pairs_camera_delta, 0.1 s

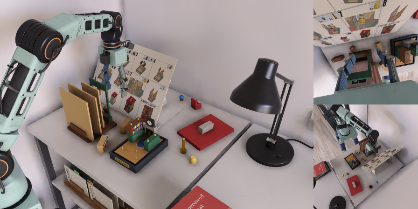R -166 -62 1274, 0 84 54, 79 33 -51, 80. Base. Camera 817, -3 -82 -57

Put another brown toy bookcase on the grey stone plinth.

position x=-40 y=-7 z=+38 rotation rx=-0.2 ry=-1.1 rz=-0.2
